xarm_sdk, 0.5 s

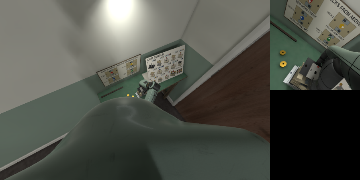R 515 -189 98, 1 0 -100, 96 28 1, 26, tips 18 26 148, 19 88 150, 8 54 76, -13 52 67. Camera 91 -14 965, 44 -10 -89, -22 -98 0
arm.set_servo_cartesian([514.9, -188.5, 98.0, 179.5, 0.0, 106.5])
arm.set_gripper_position(194)
arm.move_thumb(18.0, 25.5, 148.3)
arm.move_index(19.3, 87.8, 149.5)
arm.move_middle(8.2, 54.1, 75.9)
arm.move_ring(-13.4, 52.1, 67.5)

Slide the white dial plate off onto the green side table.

arm.set_servo_cartesian([510.1, -190.2, 94.4, 179.8, -0.1, 107.3])
arm.set_gripper_position(84)
arm.move_thumb(20.7, 46.3, 143.4)
arm.move_index(22.3, 66.2, 144.8)
arm.move_middle(8.3, 53.3, 76.5)
arm.move_ring(-13.4, 51.3, 67.7)
